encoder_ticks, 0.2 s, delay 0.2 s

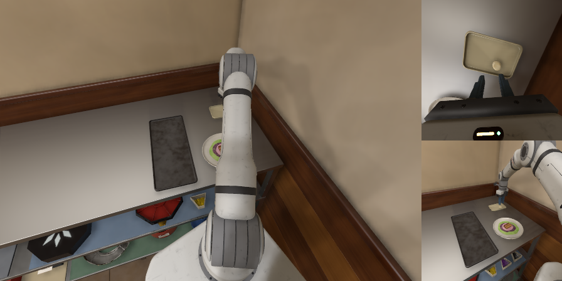R joints 37 60 62 0 59 -37, 614 -423 68, -1 1 -100, 0 -100 -1, 32. Torso joints 541. Base. Camera -11 107 748, 54 -36 -76, -56 -83 0
2473,2733,2752,2048,2716,1622,32,541,0,0,2048

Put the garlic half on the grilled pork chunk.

2475,2808,2662,2050,2725,1567,32,541,0,0,2048
